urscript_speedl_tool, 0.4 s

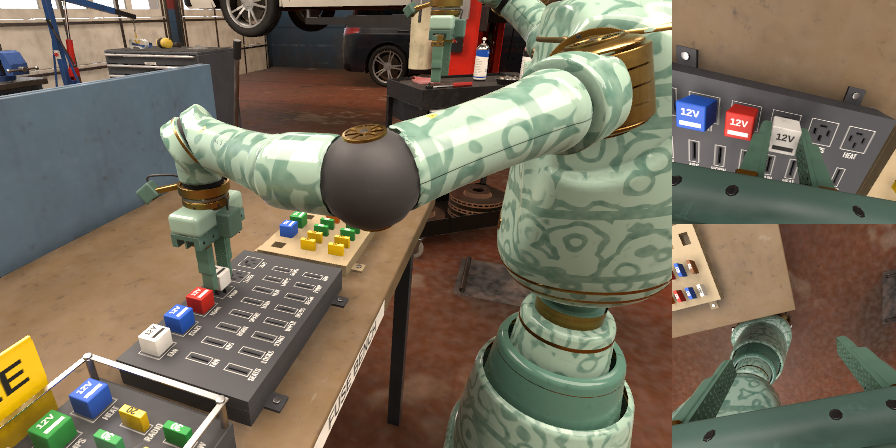R 239 127 1065, 0 100 0, 36 0 93, 110. L -183 357 571, 0 100 0, 36 0 93, 27. Base. Camera 427, 0 43 90, 100 1 0

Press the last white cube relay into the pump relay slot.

speedl(in_tool([0.000, 0.000, 0.000, 0.00, 0.00, 0.00]), a=5) # right
rq_move(0) # right
speedl(in_tool([-0.002, 0.002, 0.041, 0.00, 0.00, 0.00]), a=5) # left
rq_move(255) # left
set_base([0.000, 0.000, 0.000])
